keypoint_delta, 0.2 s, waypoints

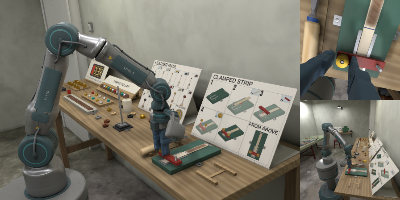R 7 564 1104, 0 100 0, 49 0 -87, 36. Camera 1434, -3 30 95, 100 9 0

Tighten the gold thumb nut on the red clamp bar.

R505500507480501487524500509
